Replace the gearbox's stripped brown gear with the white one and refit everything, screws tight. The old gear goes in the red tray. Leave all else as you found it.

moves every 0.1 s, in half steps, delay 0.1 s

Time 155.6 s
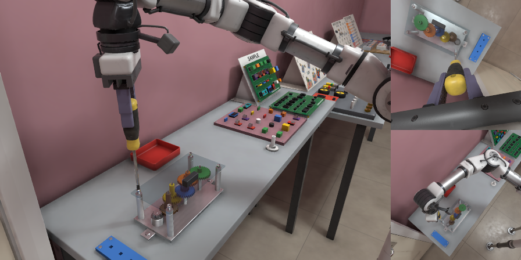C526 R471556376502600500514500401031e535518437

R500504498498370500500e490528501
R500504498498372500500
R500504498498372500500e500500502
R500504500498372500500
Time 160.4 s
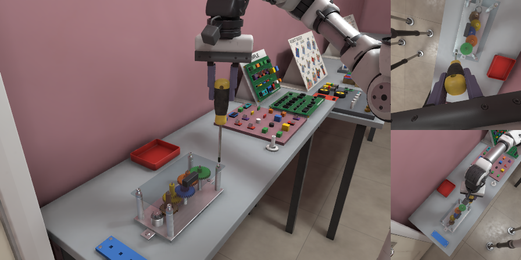C526 R516554402500600499403500524031e575509471

hold
hold
R500498500
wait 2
R499502502
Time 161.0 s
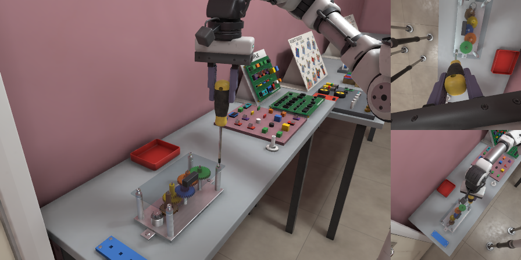C526 R516555402499600499404500529031e576508471

R497504505
R497506503
R498506500
R500508500
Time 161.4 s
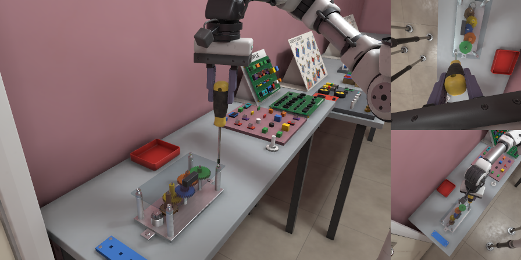C526 R515556402499600498404500529031e576509471

R502510500500492500500
R500508500500452500500
R498506500500408500500e470552512
R496506501500380498500
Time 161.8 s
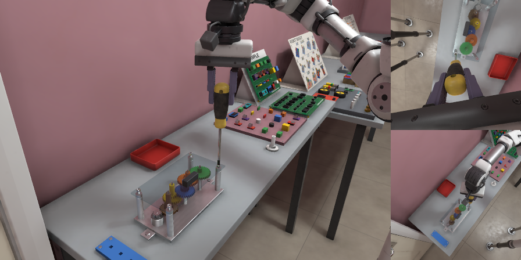C526 R516556402500600499400500510031e575510472

R498506500498372499500
R498506500498372500500e480536503
R498506500498372500500e494510500
R498506499500372500500e493504498
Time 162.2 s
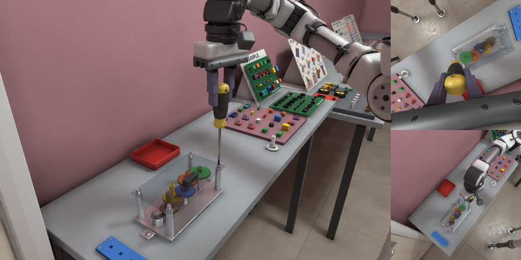C526 R515556402501600499428500431031e568521473

R500504498500370500500e495498497
R500504498500372500500e491506498
R500504500500372500500e498500499
R500504498500372502500e501492498
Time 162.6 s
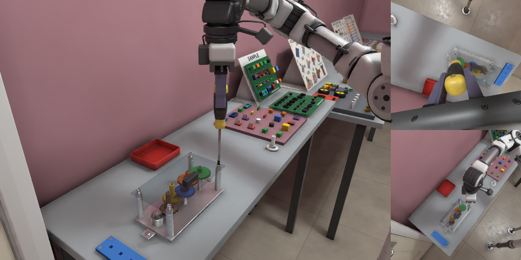C526 R515557402502600500507500400031e567521473

R500504498500372500500e500500502
R500504498500372502500e500498500
R500504500498372500500e498506500
R500504500498372500500e503502503
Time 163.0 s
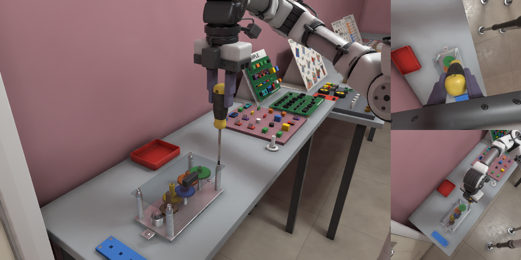C526 R515557401502600502581500442031e566520472

R500504500499372502500e507496502
R500504500499372502500e505502503
R500504500498374500500e505504503
R498504500498372500500e503506503
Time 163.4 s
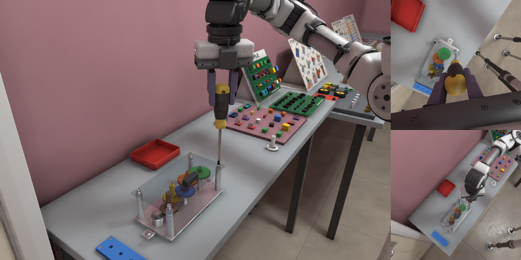C526 R516557401500600502597499525031e567520472

R500504500498372500500e503506505
R500504500499372502500e508502506
R500504500498372500500e506508507
R498504500498372500500e505506505
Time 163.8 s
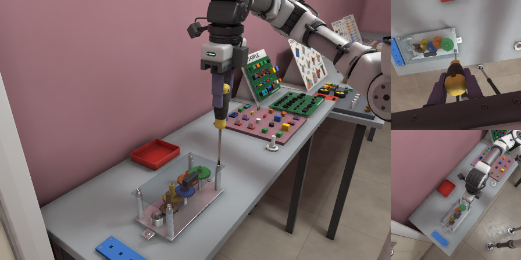C526 R516557402499600502552499585031e568520473

R498504500498372500500e507502504
R499504502496372501500e501514506
R500504500498380500500
R500504500498420500500
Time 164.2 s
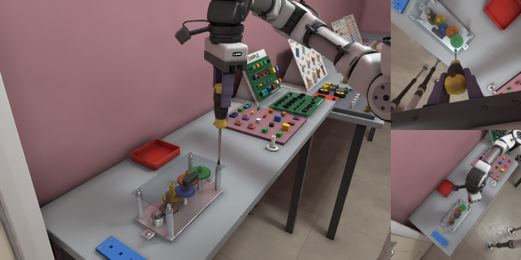C526 R516557402499600500468499595031e568521474

hold
hold
hold
R498496499498506500500
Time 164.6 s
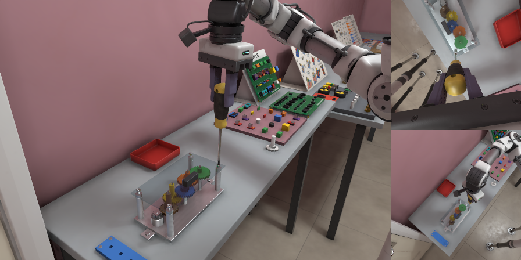C526 R516557402499600500437499578031e567525474

R498488499498518500500
R500486498498558500500
R501492498500598500500
R501498498500620500500e532436490
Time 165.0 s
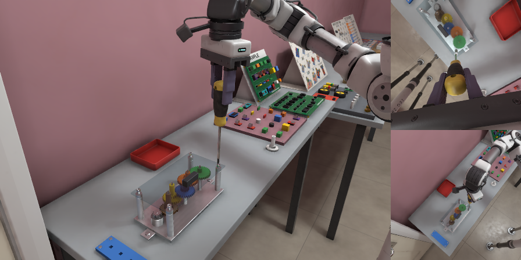C526 R516555402498600499451500587031e568523474

R500498498500624500500
R500498500500626500500e518460489
R500498500500626500500e501488496
R498500499500626500500e495498497
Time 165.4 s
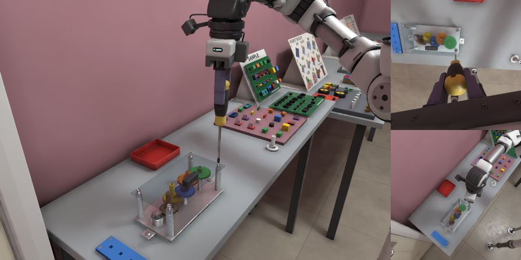C526 R516555402499600500533500595031e573511471

R498500499500626500500e495500497
R498500499500626500500e493502498
R498500500502626500500e495500497
R498500500502626500500e497498497
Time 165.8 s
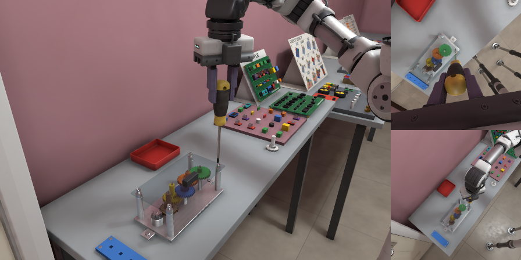C526 R516555401500600501593500536031e572511471

R498500500502626501500e496504499
R498500500500626502500e502496500
R499500502500626500500e502496500
R500500502500626500500e500502502
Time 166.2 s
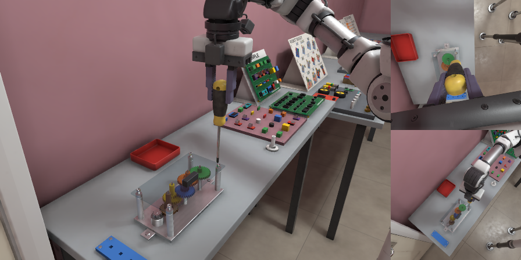C526 R515555402501600501582500443031e571511471

R500500502500626500500e500504502
R500500500500626500500e502500501
R500498502502626500500e500504502
R500498502502626500500e501506504
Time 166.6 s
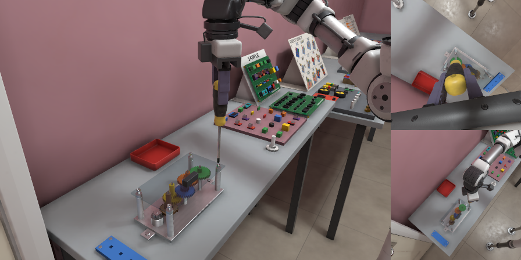C526 R515555402502600500520500402031e572511471

R500500502502626500500e505500503
R500500502500626500500e505502503
R502500501502618501500e505500503
R500500502500578500500
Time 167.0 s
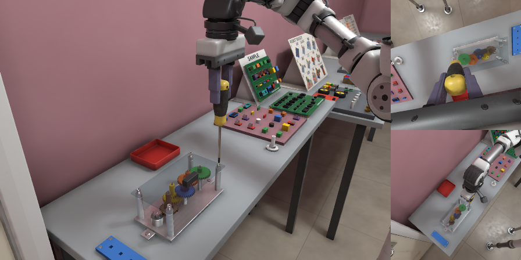C526 R515555402501600499430500428031e572512471

R500500500500534500500e500500500
hold
hold
hold
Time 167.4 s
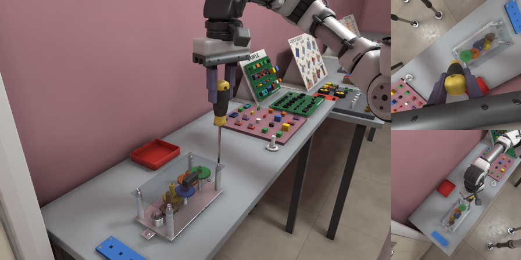C526 R515555402501600499415500447031e573512472

R502502500
R502506500
R502510500
R500512500500492500500
R500508500500452500500
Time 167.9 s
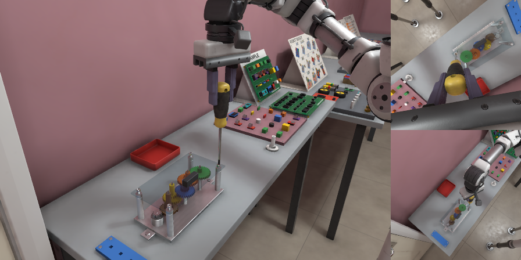C526 R515556402501600499415500447031e573513472

R498504499500406498500
R498504499500378498500
R498504499500372498500e478534503
R500504500498372500500e490516501
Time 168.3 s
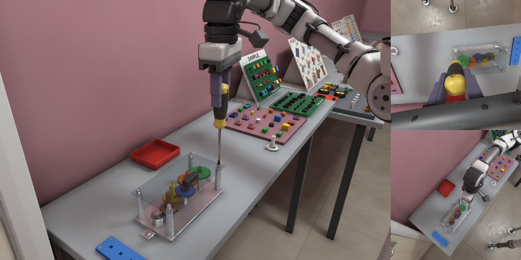C526 R515557402502600500463500407031e568519473

R500504498498372500500e496504499
R500504498500370500500e500496498
R500504498500370500500e498500499
R500504498498372500500e500500500
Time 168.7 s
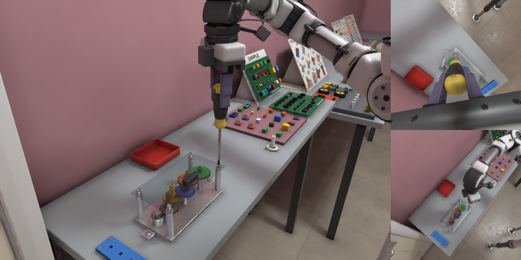C526 R515557402502600501548500412031e567520472

R500504498498372500500e504496501
R500504498498372500500e500502502
R502504500498370500500e503504503
R502504500498370500500e503508505
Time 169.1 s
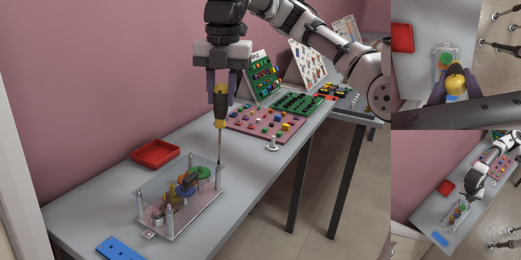C526 R516557401501600502598499480031e567520472

R500504500498372500500e503508505
R500504500498372500500e505504505
R500504500498372500500e505504505
R500504500498370500500e505506505
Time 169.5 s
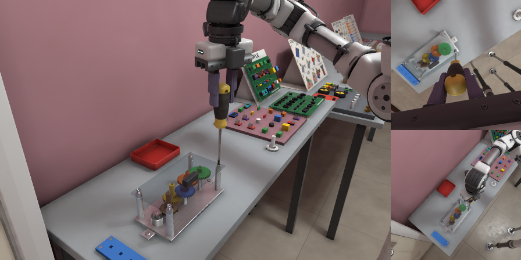C526 R516556402500600502578499563031e567520473

R500504500498370499500e507500504
R500504500498370499500e503508505
R500504500498372499500e503508505
R500504500498372499500
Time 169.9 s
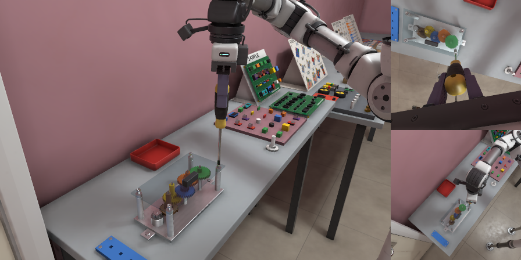C526 R516556402499600501501499600031e568520473

R500502502498380499500e491530506
R500496500498424499500
R500488500498482499500e506488500
R501486498500550500500e516464496
